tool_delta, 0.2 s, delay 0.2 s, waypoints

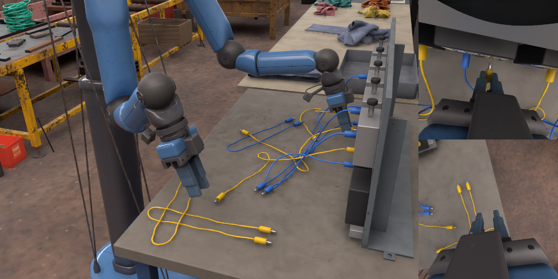R -43 509 767, 33 93 -17, -45 -1 -89, 24. L 417 606 1239, 34 93 -13, -37 0 -93, 13. Base. Camera 681, -2 46 89, 100 4 0

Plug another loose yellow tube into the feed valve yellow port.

R500500500501500500500 L509500501498499501487 B501500500
